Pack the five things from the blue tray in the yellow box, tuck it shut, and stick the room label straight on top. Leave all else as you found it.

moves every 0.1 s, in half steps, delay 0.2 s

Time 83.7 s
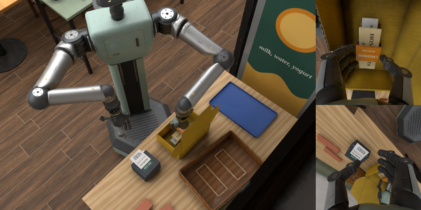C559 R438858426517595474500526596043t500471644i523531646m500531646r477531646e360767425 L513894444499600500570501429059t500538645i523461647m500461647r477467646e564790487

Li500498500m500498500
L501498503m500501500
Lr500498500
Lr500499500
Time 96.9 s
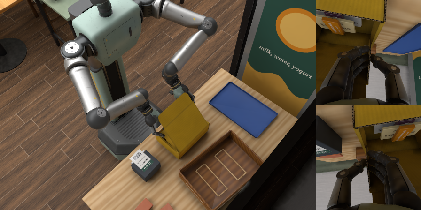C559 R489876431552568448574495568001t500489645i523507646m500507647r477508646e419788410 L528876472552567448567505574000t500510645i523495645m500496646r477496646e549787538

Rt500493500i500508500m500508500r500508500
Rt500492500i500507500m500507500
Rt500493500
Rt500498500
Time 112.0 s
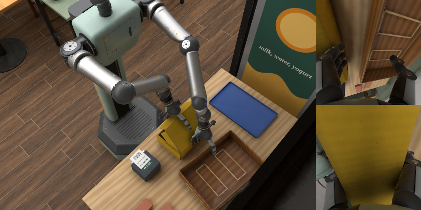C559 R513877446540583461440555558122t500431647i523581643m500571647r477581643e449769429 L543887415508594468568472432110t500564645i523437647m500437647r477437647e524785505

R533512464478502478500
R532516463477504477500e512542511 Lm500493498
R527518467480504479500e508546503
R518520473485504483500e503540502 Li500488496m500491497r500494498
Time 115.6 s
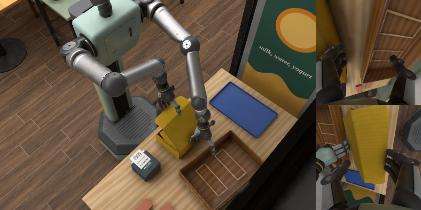C559 R501855458524594477433534566083t500446645i523547647m500547647r477546647e442750427 L542888416507595469568473432109t500564645i523437647m500437647r477437646e524784505

Rt500502500i500499500m500499500r500499500
Rt500504500i500495500m500495500r500496500
Rt500499500i500499500m500499500r500499500
Rt500503500
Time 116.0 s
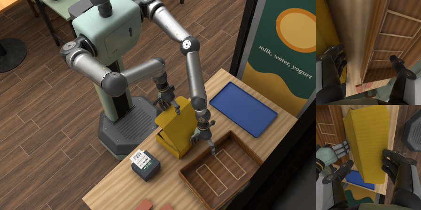C559 R501855458524594477433534566070t500454645i523541647m500541647r477541647e442750427 L542888416507595469568473432109t500564645i523437647m500437647r477437646e524784505

Rt500502500i500504500m500503500r500503500
R499500502498500499500m500503500
R496502502t500499500i500504500m500504500r500504500
R493504507497500498500t500498500i500504500m500504500r500503500
R491506511495500497500i500502500
R489508512t500496500i500504500m500504500r500504500
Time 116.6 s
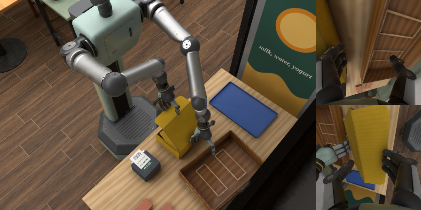C559 R501855458525594476433535566069t500455645i523542647m500542647r477542647e442750428 L542888416507595469568473432109t500564645i523437647m500437647r477437646e524785505

R488510511498500496500t500498500i500502500m500502500r500503500
R488510511496500495500t500495500i500505500m500505500r500505500
R488508511496500495500t500498500i500502500m500502500r500502500
R489508509495500497500t500495500i500505500m500505500r500505500
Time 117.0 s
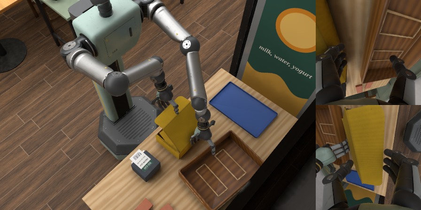C559 R499857459527593474434538565075t500453645i523546647m500546647r477546647e444751429 L542888416507595469568473432109t500564645i523437647m500437647r477437646e524785505

R491510511495500497500t500498500i500501500m500501500r500502500
R494512508496500495500t500495500i500505500m500505500r500505500
R497514505496500495500t500499500i500501500m500501500r500501500
R499518502495500497500t500496500i500504500m500504500r500504500
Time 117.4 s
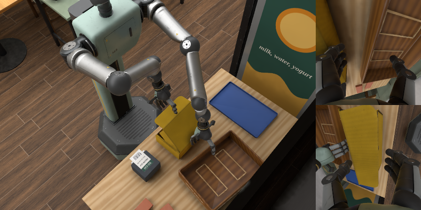C559 R497859461530591471435542564083t500449645i523550647m500549647r477550647e447753431 L542888416507595469568473432109t500564645i523437647m500437647r477437646e524785505

R500520500495500497500t500499500i500501500m500501500r500501500
R501520498494500494500t500495500i500504500m500504500r500504500
R501520498494500494500t500498500i500501500m500501500r500501500
R503524495t500494500i500505500m500505500r500504500
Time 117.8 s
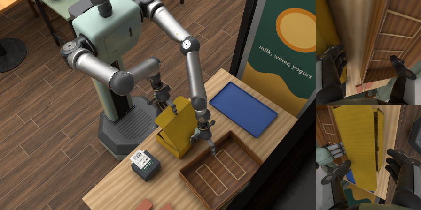C559 R497863461532589468437546562088t500447645i523552647m500552647r477553647e449756432 L542888416507595469568473432109t500564645i523437647m500437647r477437646e524785505

R509526489498500499500t500491499i500507500m500507500r500507500
R516530484t500490499
R518532481
R522530478502500501500t500497499e493520488
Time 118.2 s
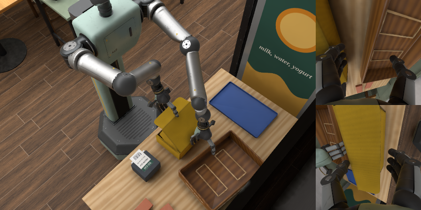C559 R498869460535587465438550561097t500442645i523557647m500557647r477556647e451760433 L542888416507595469568473432109t500564645i523437647m500437647r477437647e524785505

R521528480t500501500e496516492
R522520478
R524514475499500497500
R528510473498500496500t500502501
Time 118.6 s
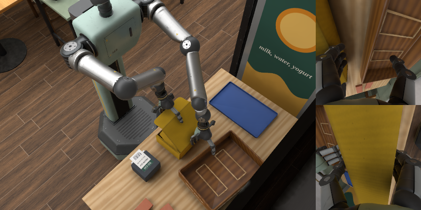C559 R503876455534587465438549561106t500436644i523560647m500560647r477561647e451764432 L542888416507595469568473432109t500564645i523437647m500437647r477437647e524784505

R529508471498500496500t500503501r500499500 Li500499499
R530506469498500496500t500504501i500500499
R528504468496500495500t500504501m500500499
R526506472493500496500t500504501r500498500 Li500496499
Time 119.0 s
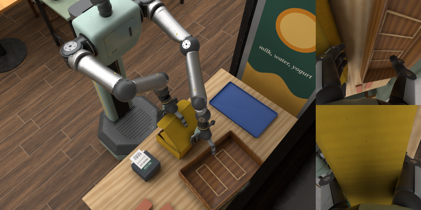C559 R509878450536586464439551560107t500436644i523560647m500561647r477561647e450767431 L542888416507595469568473432109t500564645i523438647m500438647r477438647e524785505

R527510470493500496500t500504501m500499500 Li500493498m500496499r500496499
R526512472494502494500e496524495 Li500491498m500493499r500494499
R524510471493502493500r500497500e492532490 Li500489497m500491498r500491498
R524512471493502493500i500499501m500498501e496530492 Li500486497m500488498r500489498
